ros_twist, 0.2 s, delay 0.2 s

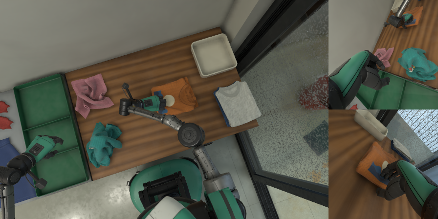R 569 -108 20, -2 -21 -98, -5 -98 21, 36, tips 15 22 124, 21 73 125, 4 73 125, -12 74 121, -27 75 109. L 474 335 250, 0 -1 -100, -70 72 0, 14, tips 15 -26 124, 15 -67 126, 7 -44 75, -10 -40 66, -22 -40 59. Base. Camera 341 -74 1164, 16 -5 -99, -32 -95 0

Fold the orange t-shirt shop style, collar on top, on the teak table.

right_twist: {linear: {x: -0.001, y: -0.013, z: 0.000}, angular: {x: 0.00, y: 0.00, z: 0.00}}
right_gripper: {position: 0.026}
right_thumb: {thumb_x: 0.000, thumb_y: 0.010, thumb_z: 0.000}
right_index: {index_x: 0.000, index_y: -0.006, index_z: 0.000}
right_middle: {middle_x: 0.000, middle_y: -0.012, middle_z: 0.000}
right_ring: {ring_x: 0.000, ring_y: -0.013, ring_z: 0.000}
right_little: {little_x: 0.000, little_y: -0.014, little_z: 0.000}
left_twist: {linear: {x: 0.000, y: 0.000, z: 0.000}, angular: {x: 0.00, y: 0.00, z: 0.00}}
left_gripper: {position: 0.015}
left_thumb: {thumb_x: 0.000, thumb_y: 0.000, thumb_z: 0.000}
left_index: {index_x: 0.000, index_y: 0.000, index_z: 0.000}
left_middle: {middle_x: 0.000, middle_y: 0.000, middle_z: 0.000}
left_ring: {ring_x: 0.000, ring_y: 0.000, ring_z: 0.000}
left_little: {little_x: 0.000, little_y: 0.000, little_z: 0.000}
cmd_vel: {linear: {x: 0.000, y: 0.000}, angular: {z: 0.00}}
